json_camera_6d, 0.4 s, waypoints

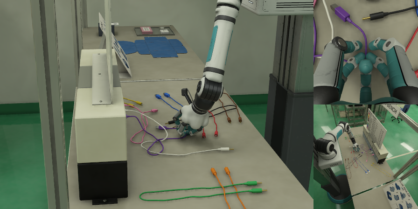R 105 102 1737, -27 60 75, 83 54 -13, 20, tips 0 -25 147, 23 -8 147, 5 7 143, 13 -17 93, -8 -3 143. Base. Camera 716, 0 -94 -35
{"arm": {"position": [0.105, 0.102, 1.737], "rotation": [0.480, -0.591, 0.648, 0.834, 0.536, -0.129], "gripper": 0.020, "thumb": [0.000, -0.025, 0.147], "index": [0.023, -0.008, 0.147], "middle": [0.005, 0.007, 0.143], "ring": [0.013, -0.017, 0.093], "little": [-0.008, -0.003, 0.143]}, "base": [0.000, 0.000, 0.000]}

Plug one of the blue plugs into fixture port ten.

{"arm": {"position": [0.121, 0.114, 1.707], "rotation": [0.455, -0.600, 0.658, 0.844, 0.526, -0.104], "gripper": 0.005, "thumb": [0.000, -0.025, 0.147], "index": [0.023, -0.008, 0.147], "middle": [-0.001, 0.001, 0.138], "ring": [0.013, -0.017, 0.094], "little": [-0.002, 0.001, 0.138]}, "base": [0.000, 0.000, 0.000]}
